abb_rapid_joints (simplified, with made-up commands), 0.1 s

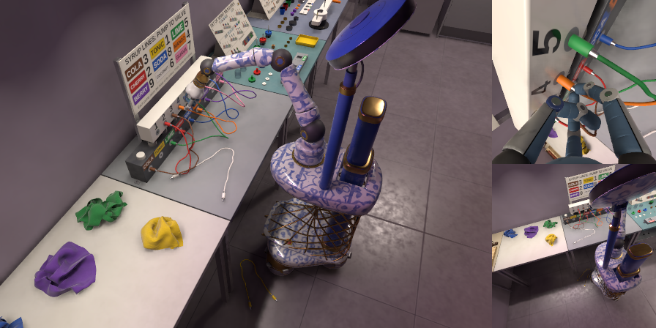R joints 31 35 48 82 -21 44 -158, 680 57 1050, 46 22 -86, -89 16 -44, 15, tips 0 28 101, 8 5 145, -8 5 144. Torso joints 497. Base. Camera -143 1226 2169, 27 -62 -74, -92 -39 -1
MoveAbsJ [31.3,34.9,48.4,82.0,-21.5,44.3,-157.7], v10, fine, tool0;
g_MoveTo 15.0;
Set_thumb [0.0,27.6,100.6];
Set_index [8.3,4.8,145.0];
Set_middle [-8.0,4.7,144.3];
Set_torso [497.4];
Set_base [0.0,0.0,0.0];

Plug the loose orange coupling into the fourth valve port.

MoveAbsJ [31.2,35.0,48.4,82.1,-21.5,44.4,-157.7], v20, fine, tool0;
g_MoveTo 27.1;
Set_thumb [0.0,28.6,101.6];
Set_index [15.8,8.3,144.2];
Set_middle [-17.0,7.7,143.3];
Set_base [0.1,0.0,0.0];
